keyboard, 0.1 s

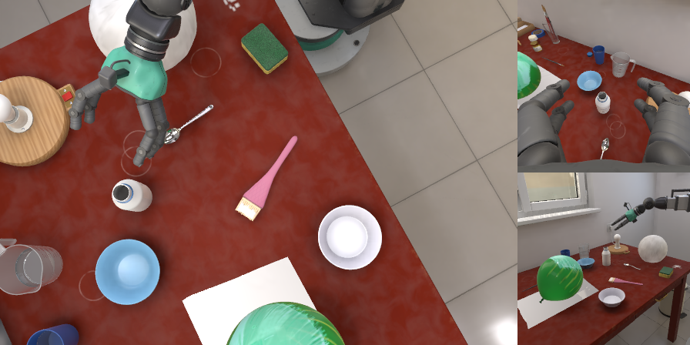R -228 756 149, -42 54 -73, -87 0 50, 98, tips 18 -57 147, 18 57 147, -18 57 147, -18 -57 147. Camera 1823, 0 99 12, 100 0 0

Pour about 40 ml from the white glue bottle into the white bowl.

> f11
